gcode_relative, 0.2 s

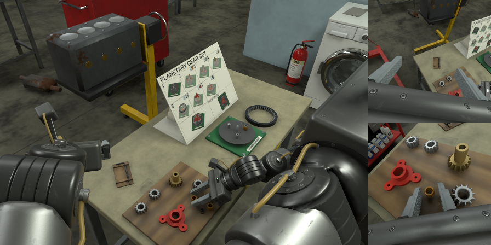R 401 91 30, 54 56 -63, 72 -70 0, 35. L 491 382 403, 72 -40 -56, -53 -84 -8, 110. Base. Camera 45 527 821, 53 -56 -64, -72 -69 1

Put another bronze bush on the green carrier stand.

T1 G91 G1 X1.6 Y1.2 Z-1.0
